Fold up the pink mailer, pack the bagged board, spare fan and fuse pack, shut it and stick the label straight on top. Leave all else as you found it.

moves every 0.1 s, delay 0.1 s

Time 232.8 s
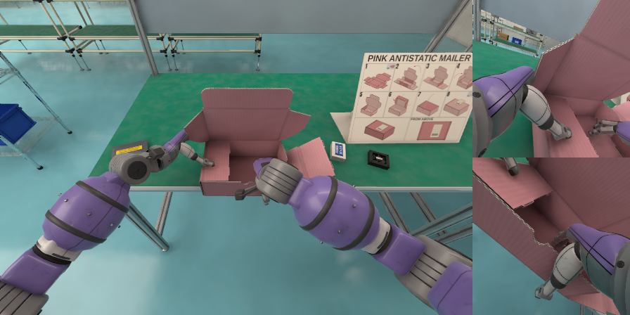C549 R519621333512599505490497599096t516492622i521606624m504607625r487607622e580585267 L478602353582554515509515401096t523508623i521395624m504393625r487393622e409587254 E500550

Lt485499499i499507502
Lt484499499i499508502
Lt483498499i500509502
Lt482498499i500508502
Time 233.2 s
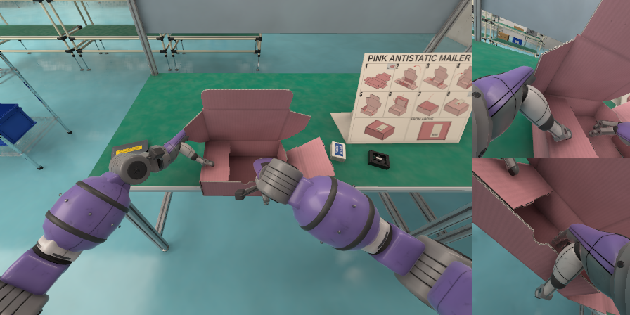C549 R519621333512599505490497599096t516492622i521606624m504606625r487607622e580585267 L478602353583554516509515401096t522508623i521398625m504393625r487393622e409587254 E500550

Lt481498499i500509502
Lt481497499
Lt480497499i500509502
Lt479497498
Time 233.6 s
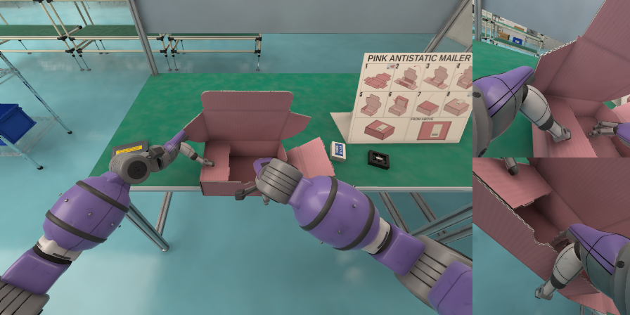C549 R519621333512599505490497599096t516492622i521606624m504606625r487607622e580585267 L478602353583554516509514401096t521509623i521400625m504393625r487393622e409587254 E500550

Lt479497498
Lt478496498
Lt478496498
Lt477496498
Lt476496498
Rm502482502 Lt475496497
hold
Lt474496497
Lt474495497
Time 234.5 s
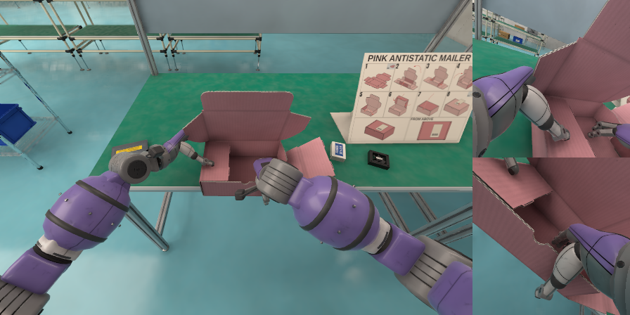C549 R519621333512599505490497599096t516492622i521606624m504606625r487607622e580585267 L478601353583554515510513401096t519509623i520401626m504393625r487393622e409587255 E500550

Lt474495496
hold
Lt478497497
Lt481498498
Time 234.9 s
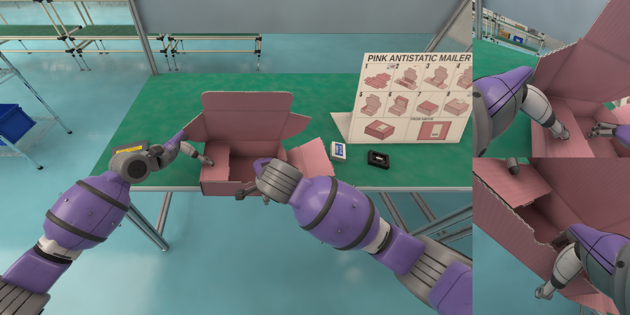C549 R519621333512599505490497599096t516492622i521606624m504606625r487607622e580585267 L478601353583553515510513401096t518508624i520401626m504393625r487393622e409587255 E500550

Lt479497497
Lt484499498
Lt480498497
Lt485500498
Lt482499497
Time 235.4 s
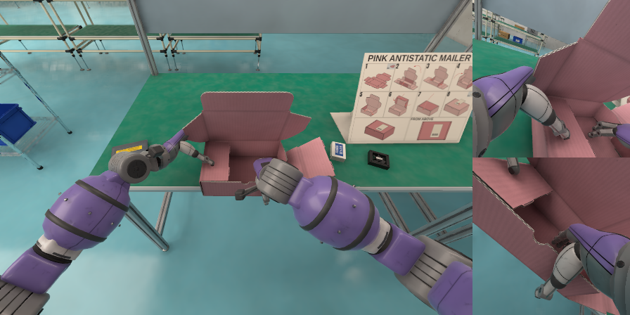C549 R519621333512599505490497599096t516492622i521606624m504606625r487607622e580585267 L478602353583554515509514401095t520507624i521401626m504393625r487393622e409587255 E500550

Lt488501498i501507502
Lt484500498
Lt485500498
Lt486501498
Lt487501498
Rt501500500 Lt488501498i500506501
Lt490501498
Lt491501498i499505501
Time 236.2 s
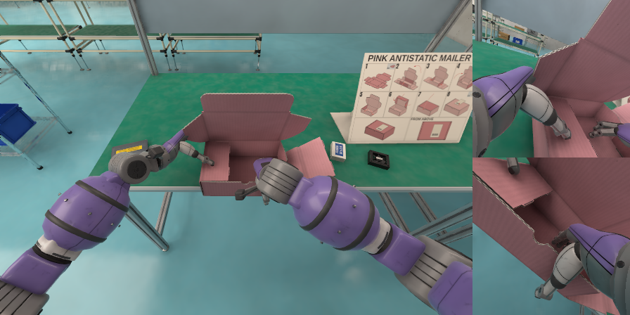C549 R519621333512599505490497599096t516492622i521606624m504606625r487607622e580585267 L478602353583554516509514401095t522508624i522402626m504393625r487393622e409587254 E500550

L500508498501500502500
Rt499500500 L499508497501496501500i499504501
Rm502483503 L497508496501491501500
L495508495501486501500
L493509494501483500500
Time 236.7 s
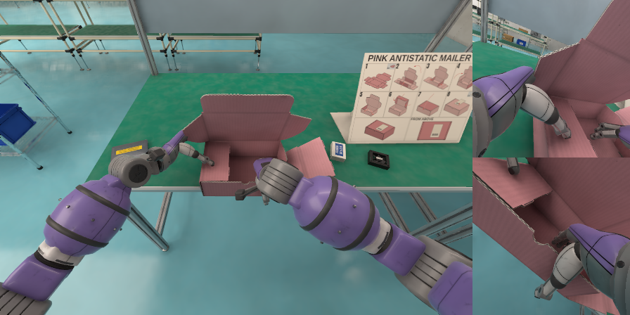C549 R519621332512599505490497599096t516492622i521606624m504606625r487607622e580585267 L477602353582554521515515402095t522507623i521401626m504393625r487393622e411590251 E500550

L493509494501481500500i499504500
R502513496 L493509495501481500500i499502500
R502507496 L493509496501481500500
R502498495 L494509497501482500500e543513477
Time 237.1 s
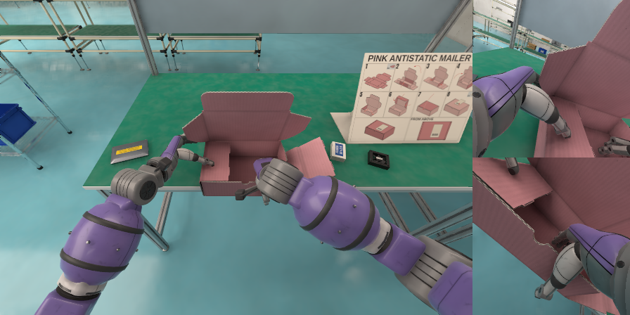C549 R519621332512599504490497599096t516492622i521606624m504607625r487607622e580585267 L474602351575552541539515409093t522507623i520404626m504393625r487394622e426599240 E500550

R501481492491500499500 L495509497501484500500t490501499i500495499e533508481
R500463490492500500500t499498501 L496509497501488501500i501491498e523504487
R495449494500499503500t499496501m499506499 L498508499500493502500t490498500e516502492
R491450499508498505500m499514498 L500508500500497502500t490497500i501495499e509501496
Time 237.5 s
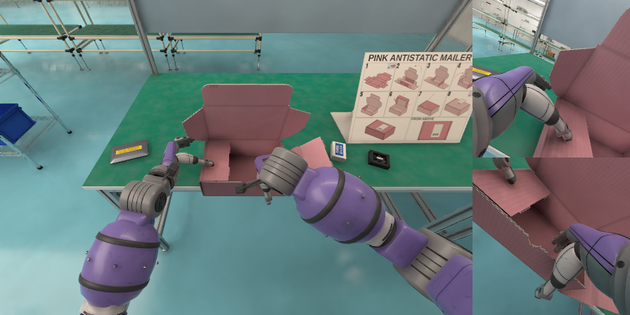C549 R519613329513599497490504599091t516491623i521606624m506590628r487607622e580583270 L471602350566550556558514419096t523511622i520399625m504393625r487394622e438602232 E500550

R486457506517496507500t500498500m498514498
R483468513523495509500m499509498
R481474515527494509500
R482477515526495509500
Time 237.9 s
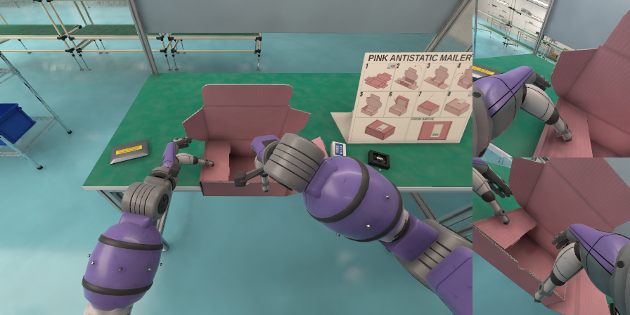C549 R514595332503598519486482597096t515488623i521606624m504605626r487607622e581581272 L471602350565550557559514421096t522511622i521395625m504393625r487394622e440602232 E500550

R484481514523496508500e505504490
R488486513518496507500
R494490518
R499493524503499501500
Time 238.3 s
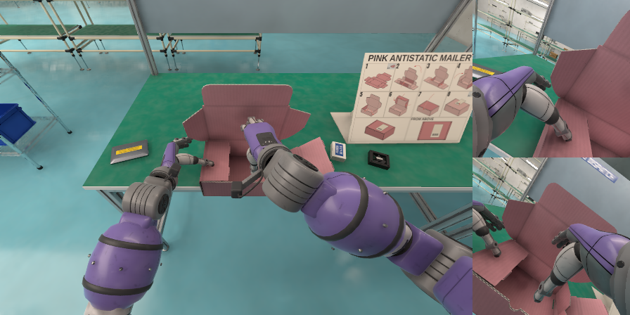C549 R507586339491587549484450585096t515488623i521606624m504606625r487607622e582582268 L471602350565550557559514421096t522511622i521395625m504393625r487394622e440603232 E500550

R500493528
R500494528
R500496528
R501500527e496493512
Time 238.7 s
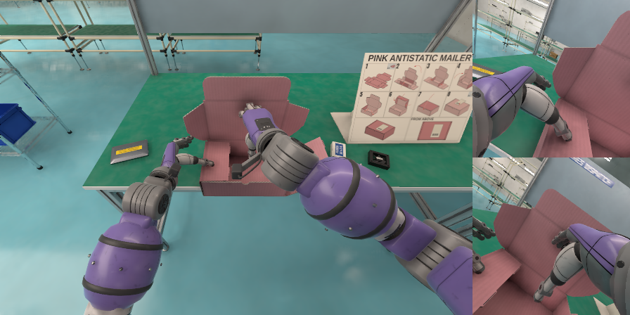C549 R506583349490585551483448584096t515488623i521606624m504606625r487606622e580580273 L471602350565550557559514421096t522511622i521395625m504393625r487394622e440603232 E500550

R501502528r500502499e496493512
R501503526e495494510
R500503516e497497505
R502502505500498500500r500503499
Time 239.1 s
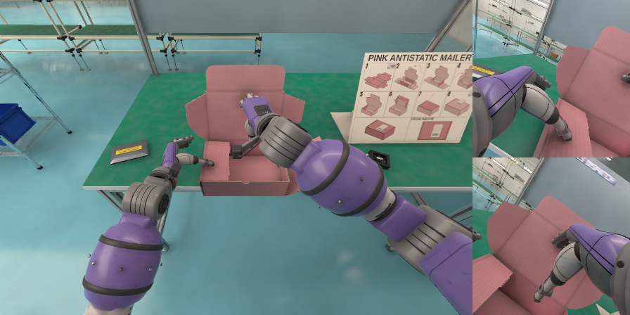C549 R507583360490585551483448584096t515488623i521606624m504606625r488605622e578578278 L471602350565550557559514421096t523510622i521395625m504393625r487394622e440603232 E500550

R510502492497492498500 L500508501
R520501484494485496500
R528501478492478495500
R532501474491474494500
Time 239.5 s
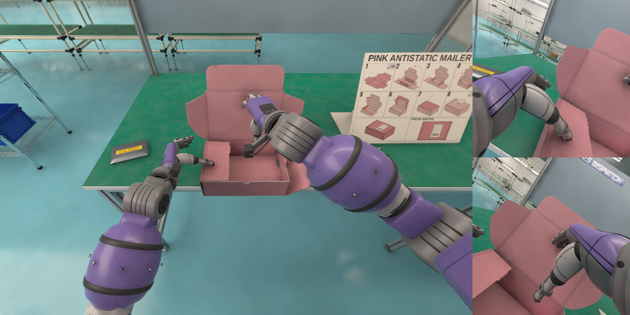C549 R510584358487587547473451583096t515488623i521606624m504606625r488608621e585574276 L471602350565550557559514421096t523510622i521395625m504393625r487394622e440603232 E500550

R534500471490472494500
R534500471490472494500r500499500
R533500472490473494500
R532500473490474494500
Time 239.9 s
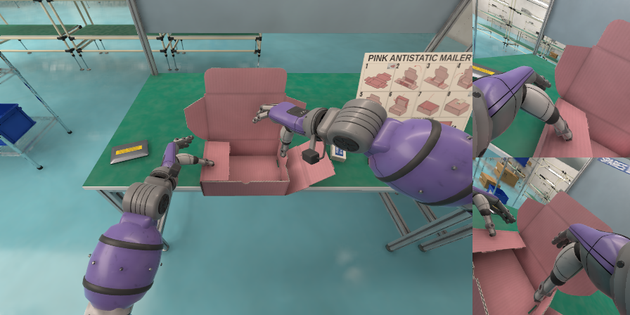C549 R523584346481594529440465572096t515488623i521606624m504606625r488608621e606556269 L471602350565550557559514421096t523510622i521395625m504393625r487394622e440603232 E500550

R527500477491478495500
R521500482493482496500
R511500490495489498500
hold
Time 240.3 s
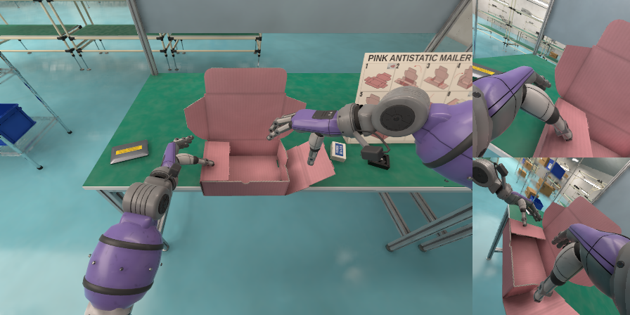C549 R534584336482597513418478553096t515488623i521606624m504606625r488607621e613545264 L471602350565550557559514421096t523510622i521395625m504393625r487394622e440603232 E500550

hold
hold
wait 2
R501500500
hold
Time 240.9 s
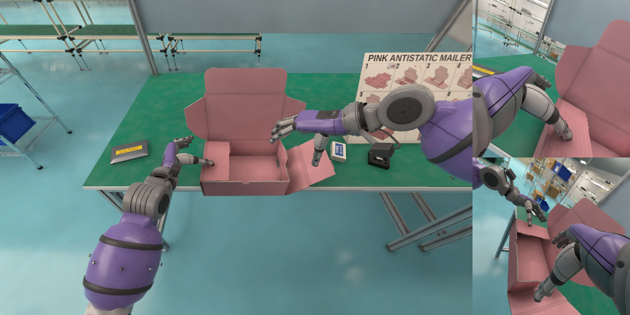C549 R535584335482598510416479550096t515488623i521606624m504606625r488607621e613545264 L471602350565550557559514421096t523510622i521395625m504393625r487394622e440603232 E500550

hold
R498502499500500499500
R487507495498501496500
R473514489495502492500
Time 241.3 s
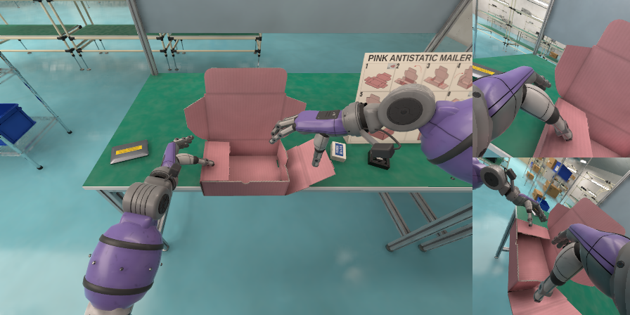C549 R535585334483598510416480550096t515488623i521606624m504606625r488607621e613545264 L471602350565550557559514421096t523510622i521395625m504393625r487394622e440603232 E500550

R461520485493503489500
R456524483492503488500
R461526484494503489500
R469528486495502491500e475514522
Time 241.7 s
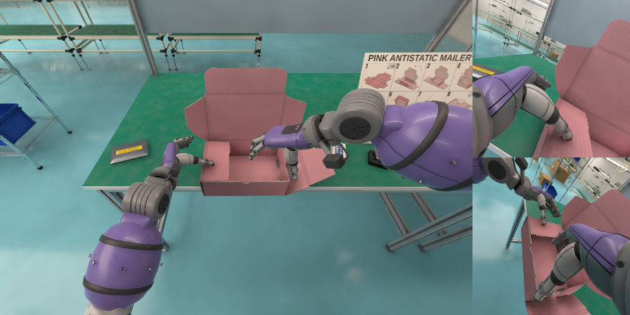C549 R520593327498600500416498555096t515488623i521606624m504606625r488607621e606550274 L471602350565550557559514421096t523510622i521395625m504393625r487394622e440603232 E500550

R483528491497501495500
R493526495
R499523497
R500517497
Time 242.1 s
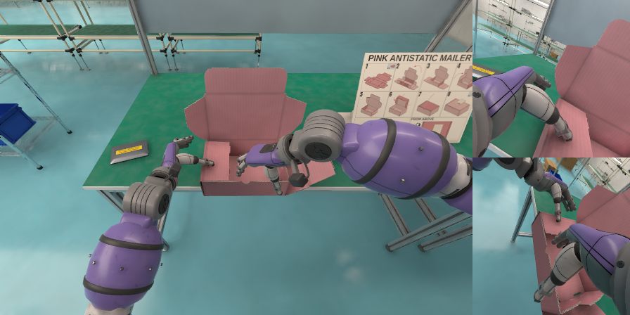C549 R514604324504600497417505556096t515488623i521606624m504606625r488607621e598555279 L471602350565550557559514421096t523510622i521395625m504393625r487394622e440603232 E500550

R500510495
R500504492
R500501492
R500500493
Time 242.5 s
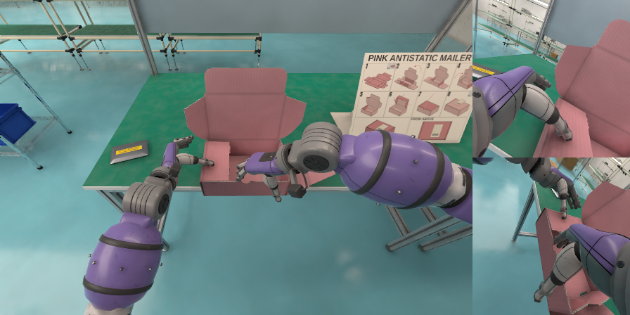C549 R513607321504600497417505556096t515488623i521606624m504606625r488607621e599557277 L471602350565550557559514421096t523510622i521395625m504393625r487394622e440603232 E500550

R500500494
R500501495i501498501
R501501497
R501500499i502496502
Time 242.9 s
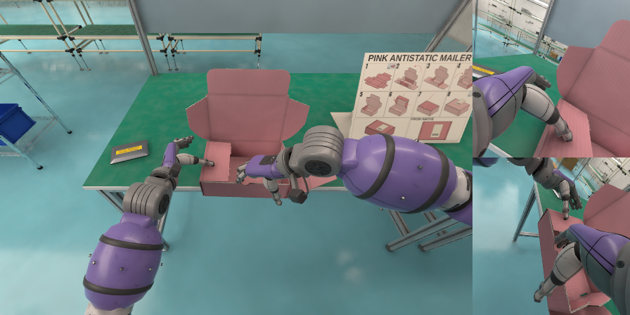C549 R513607319504600497418505556096t515488623i520609623m504606625r488607621e599558276 L471602350565550557559514421096t523511622i521395625m504393625r487394622e440603232 E500550

R500497503
R500492508i502494502
R500480512i501495502
R503469514500500501500i500499500
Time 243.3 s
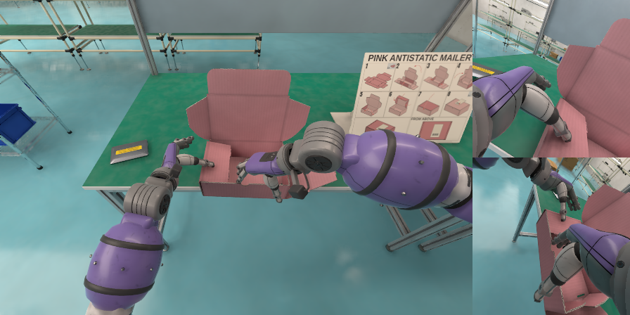C549 R514605321504600497417505556096t515488623i522604625m504606625r488607621e599557277 L471603350565550558559514421096t521511622i521395625m504393625r487394622e440603232 E500550

R514463516502499504500i499502499
R527466518504498507500
R539472520507497511500
R543479521508496512500
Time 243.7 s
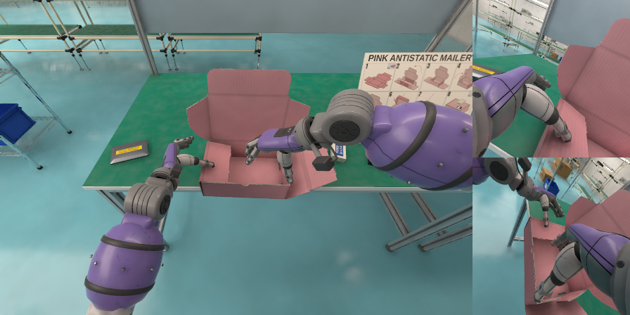C549 R520591328497600501416497555096t515488623i521601626m504606625r488607621e603551276 L471603350564550558560514421096t521511622i521395625m504393625r487394622e440603232 E500550

R541485519507496511500e524485472
R532489515505497509500
R519493510503499505500
R507498504501500502500
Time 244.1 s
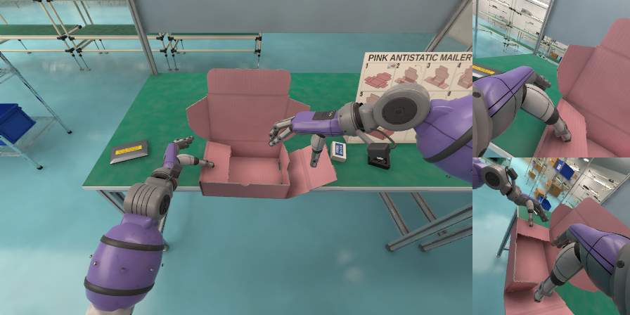C549 R535584335482598510415480549096t515488623i521601626m504606625r488607621e613545265 L471603350564550558560514421096t521511622i521395625m504393625r487394622e440603231 E500550

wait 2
Lt496497501
Lt493497500
R499500500
Lt496497500
R499501500 Lt494497500
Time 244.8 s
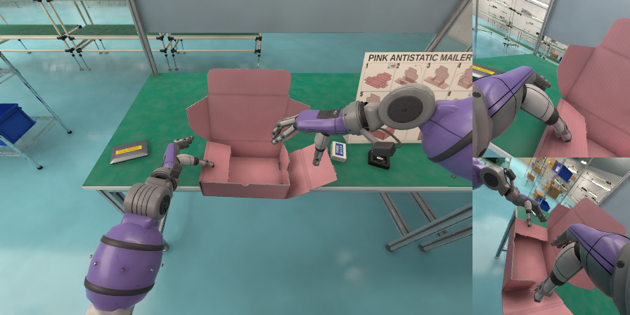C549 R535584335482598510416479550096t515488623i521601626m504606625r488607621e613544264 L471603350564550558560515421096t521511622i521395625m504393625r487394622e440603231 E500550

Lt492497501
hold
R500500500 Lt492496501
Lt492496500
hold
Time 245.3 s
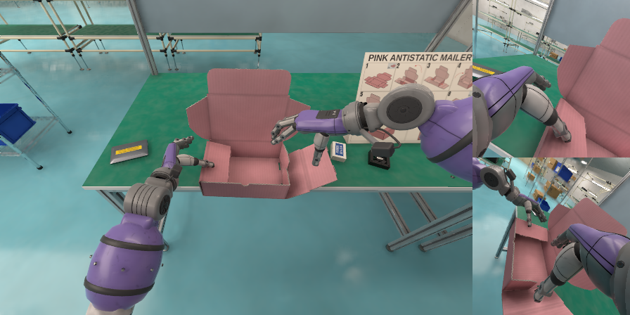C549 R535584335482598510416479549096t515488623i521601626m504606625r488607621e613544264 L471603350564550558560515421096t520511623i521395625m504393625r487394622e440603232 E500550

R509502499500497501500t500505501i500497500m500494500r500493501 L500505501500500502500
R525506497501493503500t500511501i500492500m500489500r500487501 L500506501499501503500e494499502
R542510495502489505500t500513501i500493499m500488500r500487500 L500507501e489498503
R552512495502487507500t500513500i500495498m500488500r500489500 L500507501499502503500e488497504
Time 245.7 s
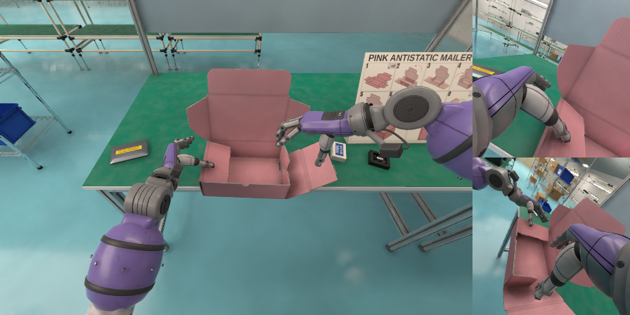C549 R540585334480597509414478545090t515493624i521596627m504601625r488600622e615544261 L471603350564551557559515421096t520511622i521395625m504393625r487394622e440602232 E500550

R558513494502485508500t500512500i500493499m500488500r500489500 L501508501498502504500e491498504
R558513494503484508500t500512500i500488500m500488500r500488500 L501508502e494499504
R558515494503484509500t500506500i500489500m500495500r500495500 L501507502499501503500e497500502
R558518494503484510500t500504500i500495500m500495500r500495500
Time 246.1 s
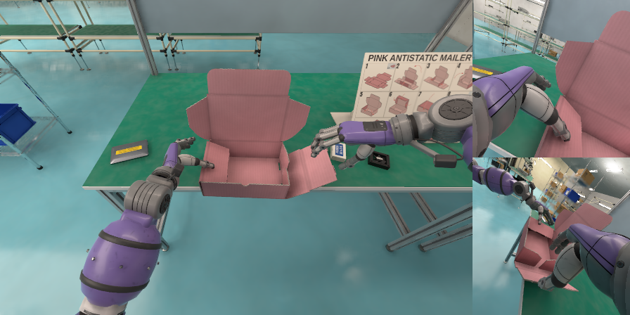C549 R561590331468594508409467527061t515509624i521586625m504585625r488585622e618544254 L472604350564554555557515419096t520510623i521395625m504393625r487394622e435602234 E500550

R544524495502487512500t500503500i500499500m500498500
R522532497502492515500t501516498i500493499m500495499
R501536498501496517500t499500500i500499500m500499500
R486533500501498515500t500510499i500494500m500496500
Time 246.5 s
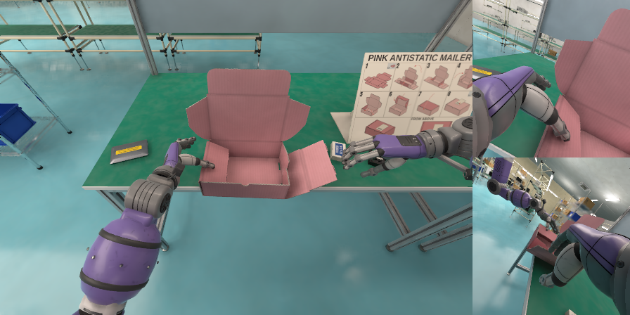C549 R579599329450586505414450509048t515517624i521579625m504580625r488580622e613552259 L472604350564555554556515419096t519510623i521395625m504393625r487394622e435602234 E500550

R476523501501499512500t499493501i500503501m500500501
R469511502500500508500
R467500501m500502500
R466492502
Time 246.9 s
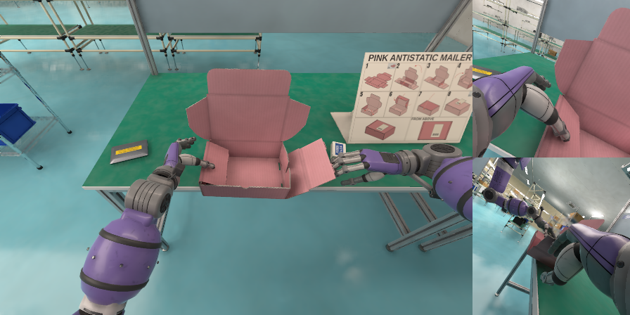C549 R570608329435576506425435507046t515517624i521578626m504578626r488580622e606562262 L472604350564555554556515419096t519510623i521395625m504393625r487394622e435602234 E500550

R471489502500500499500
R475490502500500499500
R479493503500500499500
R479496505
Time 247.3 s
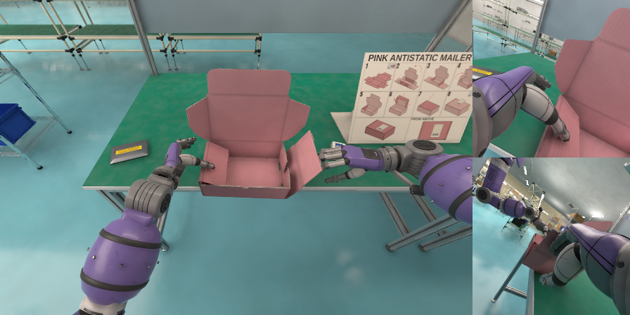C549 R558604330435576505424435507050t514514625i521579626m504579625r488580622e607563260 L472604350564555554556515419096t519510623i521395625m504393625r487394622e435602234 E500550

R477499508
R477500509
R477500509
R477500509
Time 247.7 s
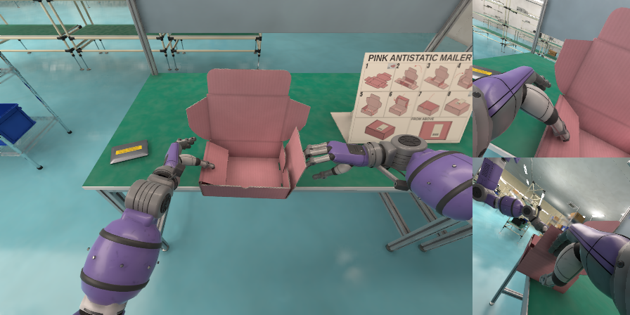C549 R549603332436576505424435507050t514514625i521579626m504579625r488580622e605564262 L472604350564555554556515419096t519509623i521395625m504393625r487394622e435602234 E500550

R477500509500500499500
R477501508500500498500
R477501506500500495500 Lt498500500
R476500504500500490500 Lt498500500
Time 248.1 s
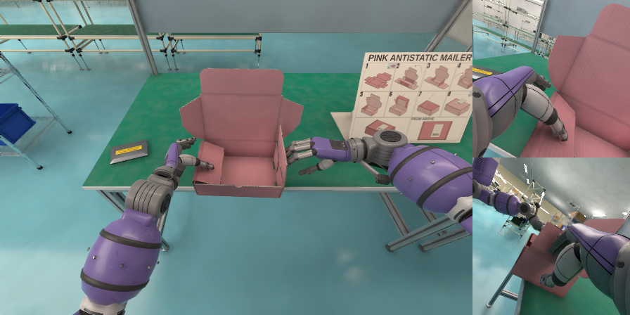C549 R540603336436577505423436507050t514514625i521579626m504579625r488580622e602566266 L472605350563555554556515419096t515508623i521395625m504393625r487394622e435602234 E500550

R480499502500500490500
Lt499500500
R497501500 Lt497500500
Rm499501501 Lt498501500m501503501
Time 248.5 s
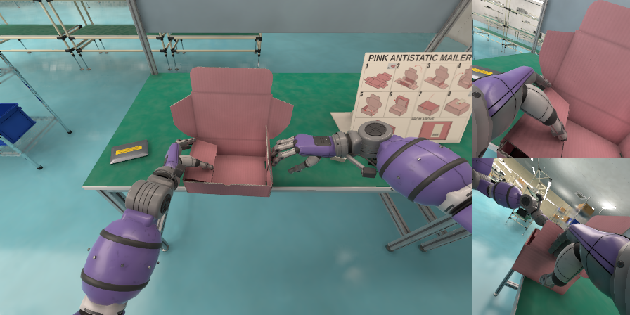C549 R533603337445584505417445507050t514514625i521579626m504579625r488580622e601565268 L472605350563555554556516419096t515508623i521395625m504391625r487394622e435602234 E500550

Lt499501500
Ri501501500 Lm501504501
R499500502i501501499 L500501499499502500500t497500499m501505501
R498497506499501500500m500501500 L498501498499505499500t498500499
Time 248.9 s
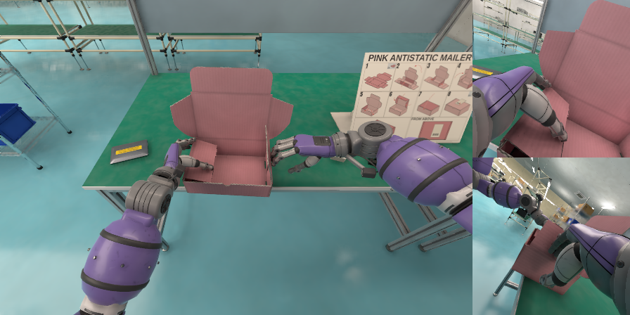C549 R533603337445583505417445507050t514514625i521578626m504579626r488580622e601565268 L471605350563555554556515419096t515508623i521395625m504391625r487394622e435602234 E500550

R498495509 L497501498498507499500t497500500m500506501
R498493510500501499500 L496501497498508499500t499500500
R498493510i499501501m500503500 L496501497498508499500t499499500m500507501
R498493510500501500500 L496501497498508499500
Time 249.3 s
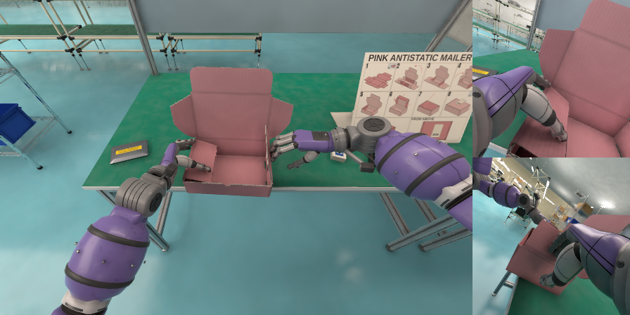C549 R532601340446584505417445509049t514514625i522579625m504578626r488580622e600565270 L470606349568556547549513414096t515508623i521395625m504391625r487394622e427600235 E500550

R498494510e497495508 L497501497498508499500t497499499m501507501
R498493510500501500500i500502500 L497501497498508499500t499500500
R498495508 L497501497498506499500t497500500m501508502
R499497504m500502500 Lt499501500m501509502
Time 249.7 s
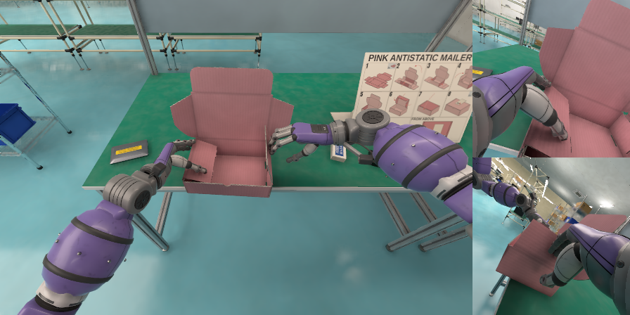C549 R531599344446584506417445509050t514514625i521578625m504579625r488580622e598563273 L469606348573556539540510409096t516508623i522395625m504392625r487394622e417596238 E500550

Ri500503500 Lt501501500i499499500
L501501500500501500500t496500499i499499499
Lt500500499m501508501
Ri500503500 Li499499500
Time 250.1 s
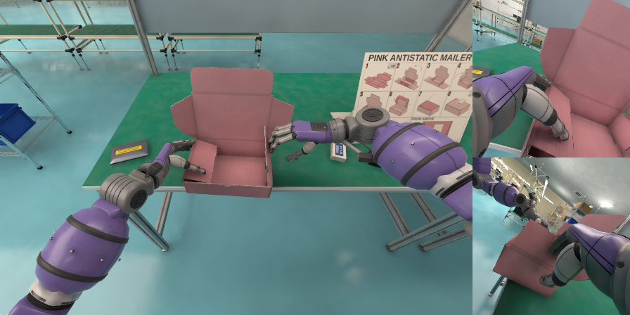C549 R531598345446584506417445509050t514514625i521579625m504580625r488580622e598563274 L468606347574556537539509408096t517508623i522394624m504393625r487394622e414594238 E500550

Lt495499500i499499500
Rm500501500 Lt496499500
hold
Lt496499500
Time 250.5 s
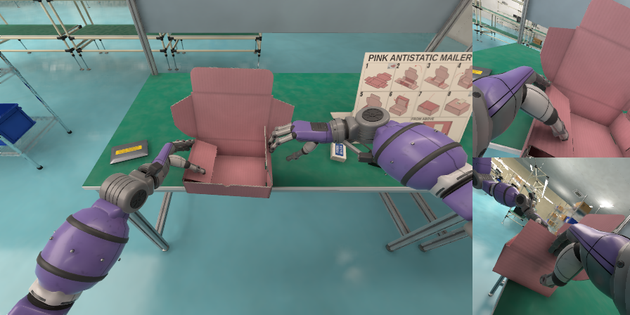C549 R531598345446584506417445509051t514514625i521579625m504580625r488580622e598563274 L468606347574556537539509408096t517508623i521393624m504394625r487394622e414594238 E500550

R497500500 Lt497500500i499501500
R491500500500501500500m499500500 Lt496499500
R486501499i500503501 Lt496500500
R484503499 Lt499500500
R484506498i500505501m501499500 Lt501500500
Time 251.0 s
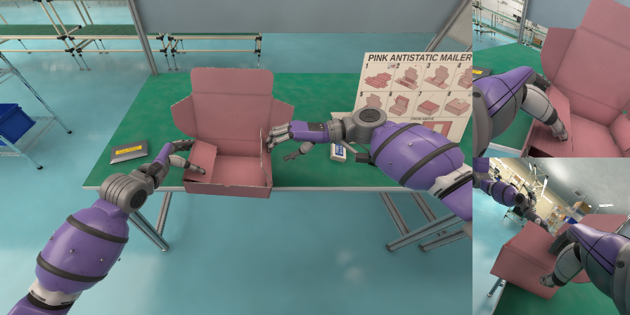C549 R529598345446584506417445510050t514514625i521577625m503580625r488580622e598563274 L468606347574556537539509408096t516508623i521394624m504394625r487394622e414594238 E500550

R485509498i500506500 Lt497500499i499501500
R486512497i500506500 Lt497499500m502506501
R488513497 Lt496499500i500502501
R491511498 Lt498499500i500504501
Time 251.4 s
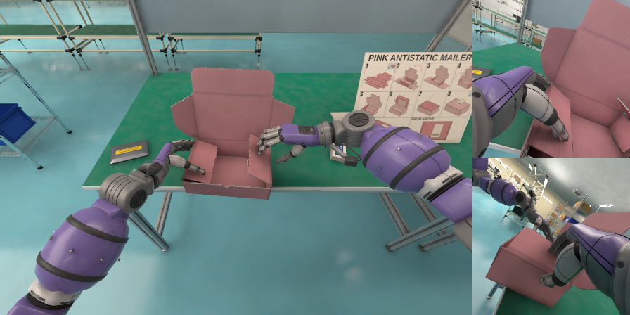C549 R523601344445584506417445510051t514514625i521581626m504579625r488580622e596565274 L468606347574556537539509408096t516509623i521394624m504395625r487394622e414594238 E500550

R495507499i500498500 Lt501499500i500506501m501505500
Ri500496500m500502501 Lt497499500i499506501m501504500
Lt498499500i499507502
Lt496499500i499507502m500502500
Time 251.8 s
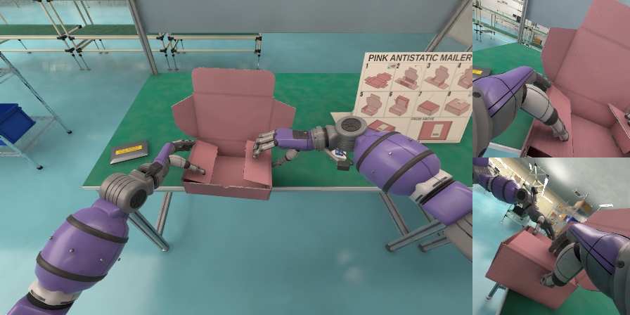C549 R521604343445584506417445510051t514514625i521581626m504578625r488580622e594567274 L468606347574556537539509408096t517509623i521397624m505396625r487394622e414594238 E500550

Lt498499500i499508502
R499502499499501495500 Lt497499500i499510503m500501501
R495505497498501485500m499502501 Lt498499500i499510503
R493508496497501476500 Lt499499500m501500500
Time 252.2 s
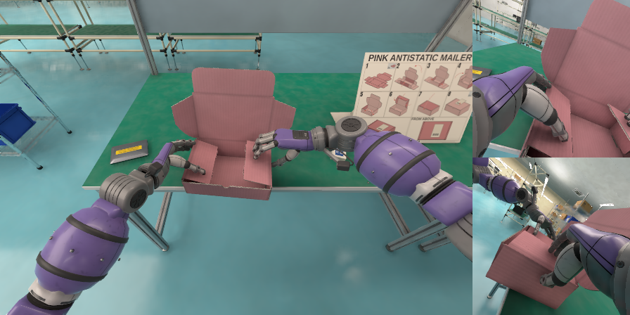C549 R521604343447585506416447511051t514514625i521579626m504580625r488580622e595566275 L468605347574556537539509408096t516509623i521399625m504396625r487394622e414594238 E500550

R492509496496501472500m500500501e501472519 Lt501499500
R493511496496501472500e495474522 Lt497499500i498507501m501499500
R494513496496501473500e489478523 Li498506501
R494515496496500473500m500498500 Lt498499500m500498500
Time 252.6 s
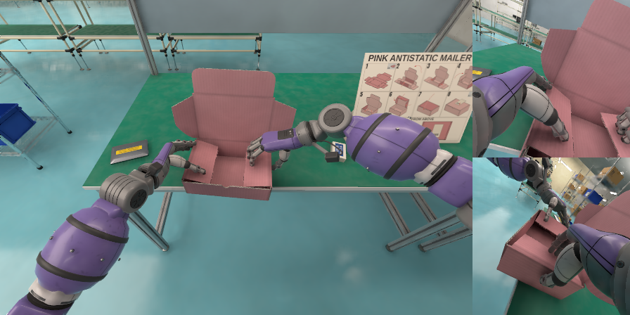C549 R519608342480598502403480514051t514514625i521579626m503581626r488580622e595557281 L468605348574556537539510408095t517509622i521402626m505396625r487394622e414594238 E500550

R495515497496500472500 Lt497499500i498505501
R496513498497500477500 Lt498499500m499499500
R499507499499500487500 Lt499499501i498504501m499499500
R501502500m501498500 Lt497499500
